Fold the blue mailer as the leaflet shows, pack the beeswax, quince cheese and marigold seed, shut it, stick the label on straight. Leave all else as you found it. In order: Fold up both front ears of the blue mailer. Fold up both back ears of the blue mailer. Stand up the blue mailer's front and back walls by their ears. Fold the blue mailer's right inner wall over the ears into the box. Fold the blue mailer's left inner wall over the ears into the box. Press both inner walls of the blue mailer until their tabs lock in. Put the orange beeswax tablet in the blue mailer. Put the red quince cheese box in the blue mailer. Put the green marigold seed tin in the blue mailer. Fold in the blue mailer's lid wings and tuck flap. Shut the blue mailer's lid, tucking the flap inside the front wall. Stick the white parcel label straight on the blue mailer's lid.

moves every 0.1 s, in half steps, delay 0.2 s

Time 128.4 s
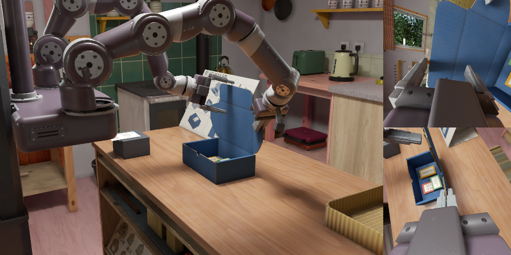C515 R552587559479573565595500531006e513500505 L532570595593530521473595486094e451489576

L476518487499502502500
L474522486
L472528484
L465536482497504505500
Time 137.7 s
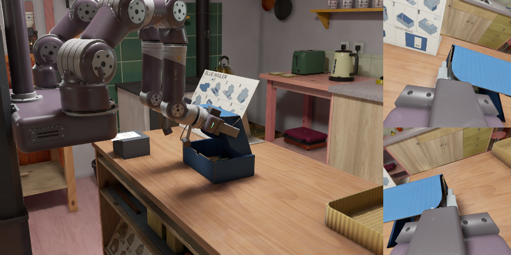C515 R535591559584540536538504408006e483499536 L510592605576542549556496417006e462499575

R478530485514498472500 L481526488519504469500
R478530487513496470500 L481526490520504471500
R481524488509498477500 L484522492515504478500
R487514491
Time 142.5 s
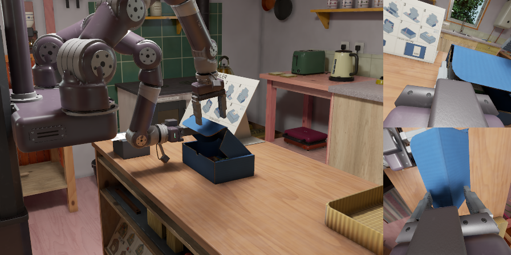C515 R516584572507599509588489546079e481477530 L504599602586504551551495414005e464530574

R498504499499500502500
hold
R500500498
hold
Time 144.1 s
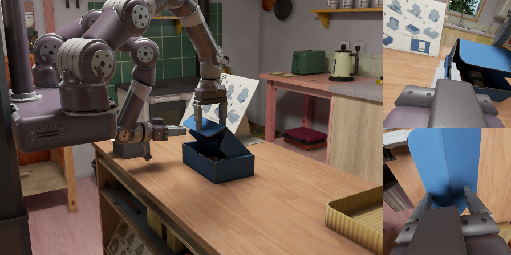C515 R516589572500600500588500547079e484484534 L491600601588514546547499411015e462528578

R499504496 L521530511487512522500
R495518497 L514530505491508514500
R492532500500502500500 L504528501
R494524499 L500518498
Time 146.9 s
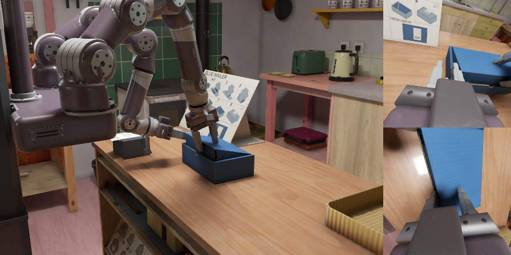C515 R513606571516596521586476545067e484488535 L495604606587533536539497408025e459521591

R486520493477502518500 L437462527529508512500
R491526496483500514500 L437474529534510513500
R496528499488500511500 L439480529536510512500
R498528500494500508500 L441482528536508512500
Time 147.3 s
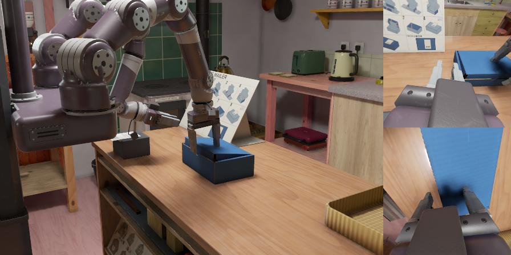C515 R511608571505600505589494545076e484492538 L484593611586534537533515407025e451509600

R500520500 L441484528534508514500
R500508500 L441484528534508514500
R500486500 L440486525534508514500
R502464501 L442488522534510514500
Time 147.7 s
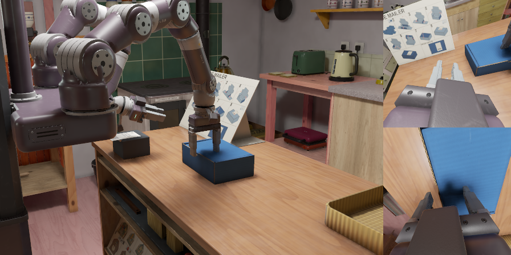C515 R511611571501600501589499545076e486497539 L471589618586534539524542412025e438506612

R523452511501500498500 L439490519533512517500
R544452522505500497500 L435494513531512517500
R554456528507500494500 L434498509530514515500
R556456528507500494500 L433502504530518515500
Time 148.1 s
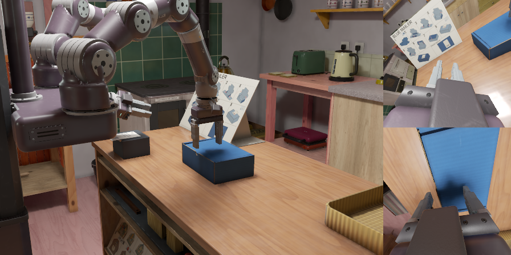C515 R514603573502600501589498545076e485493538 L458587622585534541511564424025e419504621

R556456528507500494500 L428508499528520516500
R554458526507500494500 L424512493526522516500
R532474515505500495500 L423518487526524514500
R511492504 L422520484526526512500
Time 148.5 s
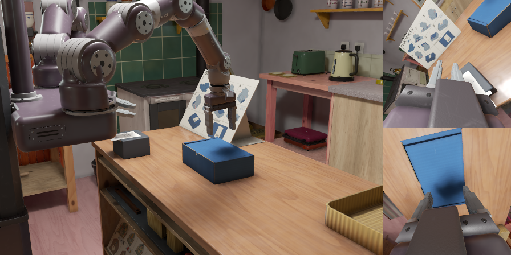C515 R526594580505600506589492545076e488492536 L443587623586535537494580440025e394503625

L419522480527526510500
L419524480529524508500
L423526479529522508500
L426524481530520507500
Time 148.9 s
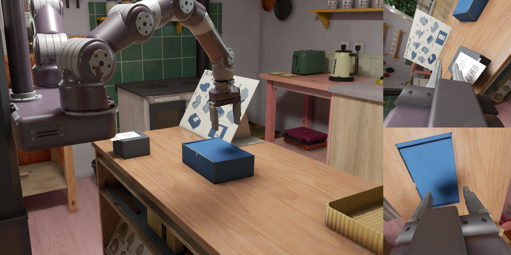C515 R529591581507599508589490545076e489492535 L426590620589535528478589460025e368504620

L427522480534516504500
L434522481531512503500
L458514489519508502500
hold
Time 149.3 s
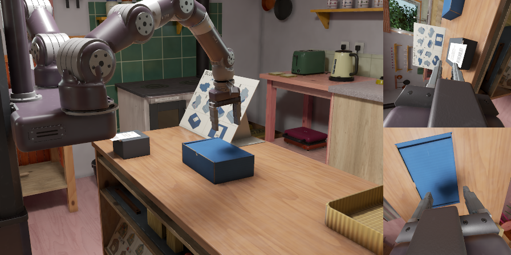C515 R529592581507599508589490545076e489492535 L410595616592531525471595486025e350509611

L500504500
hold
hold
hold
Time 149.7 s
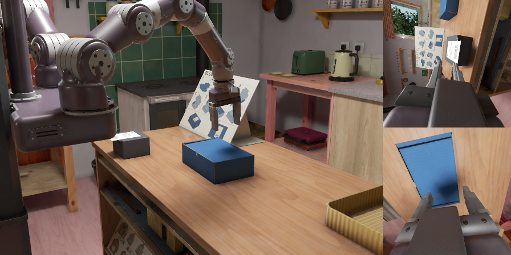C515 R529592581507599508589490545076e489492535 L407596615592531524470595492025e345511607

hold
R499502494
hold
hold
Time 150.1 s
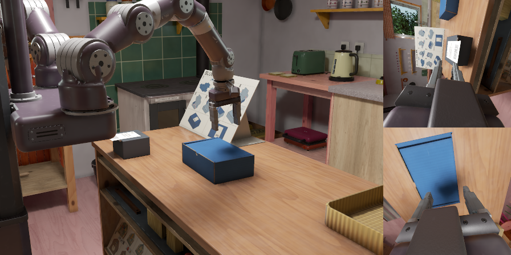C515 R529591581507599508589490545076e489492535 L407596615592531524470595492025e345511608

hold
L506520499505496486500
L510540498510494475500
L512550497509496469500
L514548499509500469500
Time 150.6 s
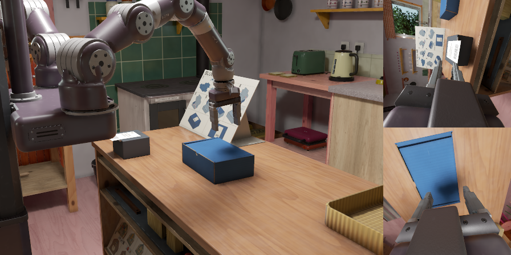C515 R529592580507599508589490545076e489492535 L408598616593527526474596493025e345515608

L520540499506502474500
R501502498 L529530501506502482500
L534518504504500491500
L537508508
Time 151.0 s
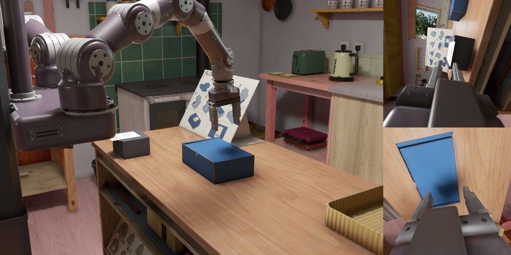C515 R529592581507599508589490545076e489492535 L411607616596504527496600499025e345538608

L537502508
L534500506
L521500503
hold
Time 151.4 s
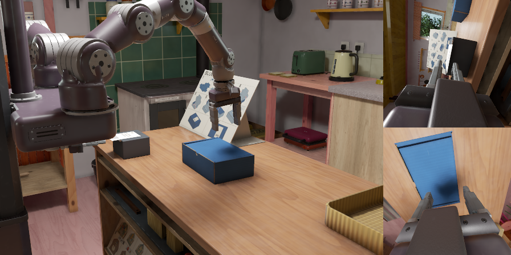C515 R529592581507599508589490545076e489492535 L419609618596500527500600500025e352543613

L498500499500500500500
hold
R499500496500500500460 L500502498500500500474
R500502498500500500460 L500506498
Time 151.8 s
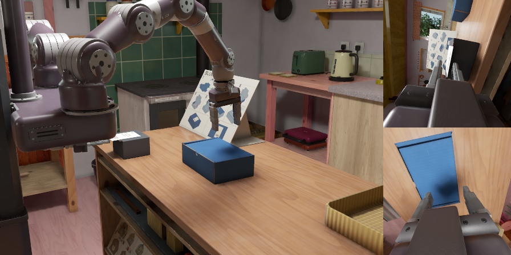C515 R529592581507599508589490545076e489492535 L421609618596500527500600500025e355543615

R500502498500500500460 L500508498
R499500496500500500460 L500504498
R499500496500500500464 L500500498
L502480500
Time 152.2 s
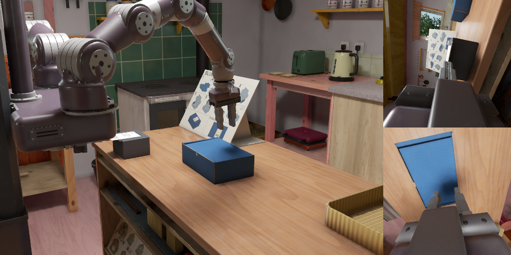C515 R529592581507599508589490545036e489492535 L421610618596500527500600500000e355544615

L509456502
Re500500500 L525436509e522440532
L546428512500502498500
L572442508498504499500
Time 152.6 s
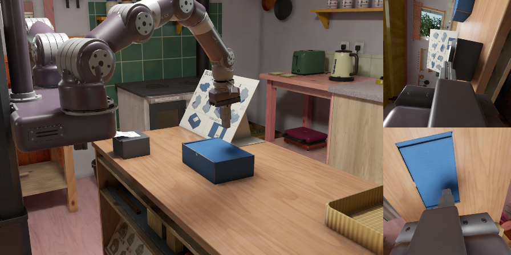C515 R529592581507599507589490545000e489492535 L422605619596500527500600500000e355539616

L590464499497504497500
L599478491
L602484488500502498500
L600488478
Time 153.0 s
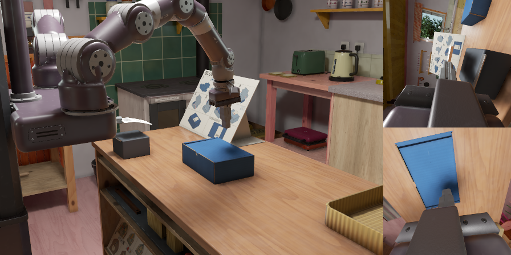C515 R529592581507599507589490545000e489492535 L436594621597500525500600498000e372529626

L597490469
L593494457500500498500
L590498448500502498500
L584502437498502499500
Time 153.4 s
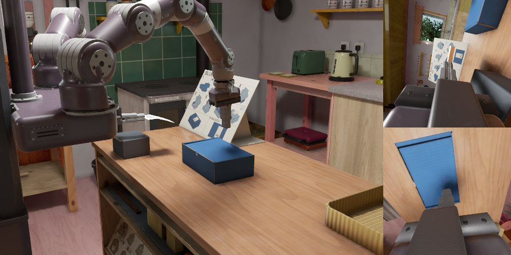C515 R529592581507599507589490545000e489492535 L458591618597500523500600498000e404527629

L580506430498504499500e638502406
L577508424498504499500e613498381
L574508423e593494365
Re500500500 L572508421500502500500e572490360
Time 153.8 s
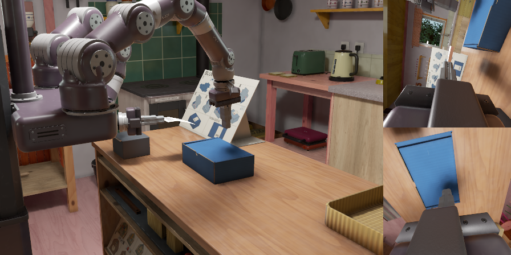C515 R529592581507599507589490545000e489492535 L476591606598500521501600496000e435529614

Re500498500 L572508423e547488361
Re502498500 L573508425e530488367
R498504499e502500500 L571508426502498500500e525492381
R498514499499500502500e503510503 L569510426504496501500
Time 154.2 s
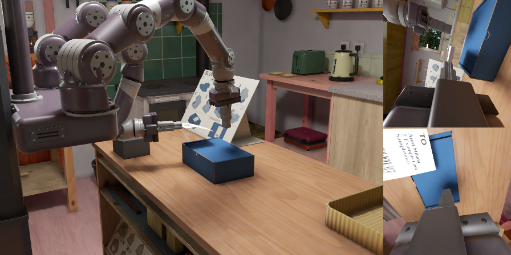C515 R529591580507599508589490545000e489492535 L492593590598500519501600497000e451527585

R498524499497500503500e508522508 L566516431505496503500
R500530500495500505500e510530508 L546536452
R498528500495500505500e510530508 L523552476500498502500
R498518500e505516503 L504542493
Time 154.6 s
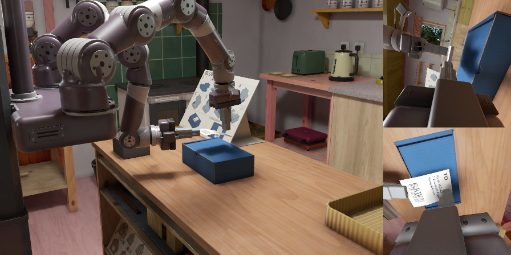C515 R529594580506600506589492545000e489494536 L507595575598499522501600499000e456528562

Re500504502
hold
hold
R500514498498500500500 L499504506
